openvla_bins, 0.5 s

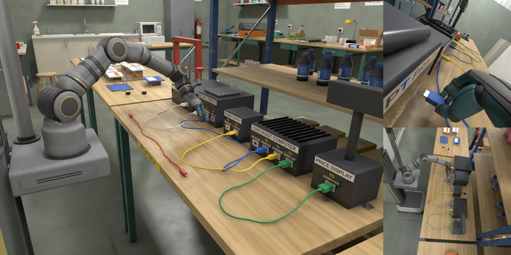R 42 -37 1243, 30 89 35, 31 25 -92, 11, tips 13 27 104, 18 52 105, 4 48 105. Base. Camera 444, 0 -94 -35

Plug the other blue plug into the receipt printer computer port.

133 127 130 126 129 128 0 128 128 128 128 128 128 128 128 128 128 128 128
